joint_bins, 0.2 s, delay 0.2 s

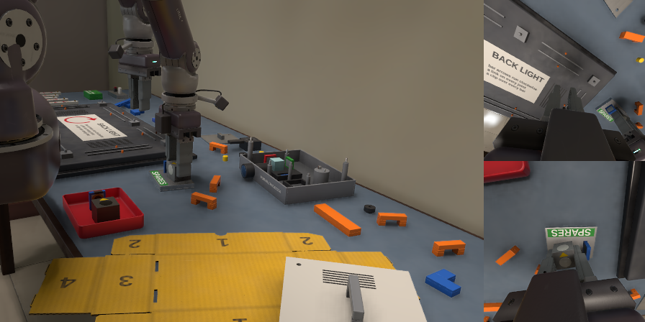R joints -39 37 34 74 0 35 -145, 404 92 36, 0 0 -100, -7 100 0, 36. L joints 23 17 33 96 0 35 3, 403 336 116, 0 0 -100, 45 -89 1, 18. Torso joints 582. Base. Camera 45 -769 360, 48 82 -31, 87 -49 6

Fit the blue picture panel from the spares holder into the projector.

131 121 128 133 128 130 133 3 123 123 128 131 128 130 127 49 128 128 128 128
